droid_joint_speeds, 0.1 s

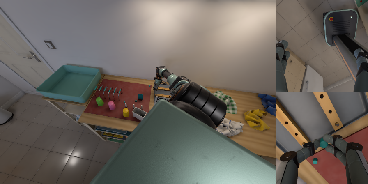R joints 13 51 42 53 -72 -128, 370 -685 936, 0 0 -100, -2 100 0, 7, tips 0 -12 146, 12 10 147, -12 13 146. L joints -50 14 133 12 -85 90, 151 260 946, -6 -4 -100, -16 -99 4, 126, tips 0 75 145, 12 -74 147, -12 -74 147. Torso joints 925. Base. Head -50 51. Camera 109 -58 1681, 40 -49 -78, -77 -64 0

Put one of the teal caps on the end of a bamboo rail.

[0.11, -0.05, -0.09, -0.10, -0.02, -0.03, 1.00, 0.000, 0.000, 0.000, 0.000, 0.000, 0.000, 0.000, 0.000, 0.000, 0.07, 0.02, -0.03, 0.03, -0.05, 0.01, 0.00, 0.000, 0.000, 0.000, 0.000, 0.000, 0.000, 0.000, 0.000, 0.000, 0.000, 0.000, 0.000, 0.00, 0.00, 0.00]
